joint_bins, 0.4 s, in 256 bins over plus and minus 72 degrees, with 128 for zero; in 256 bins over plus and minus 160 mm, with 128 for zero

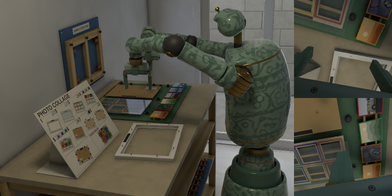R joints 108 25 -76 74 -137 134 89, 587 -145 191, 0 5 -100, -100 -3 0, 0. L joints 139 14 -129 74 -71 89 -73, 581 110 191, 1 -6 -100, -100 -3 -1, 110. Torso joints 244. Base. Camera 35 1823 791, 27 -90 -35, -96 -26 -6

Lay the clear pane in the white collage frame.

128 128 128 128 128 128 128 1 128 128 128 128 128 128 128 255 128 143 149 124
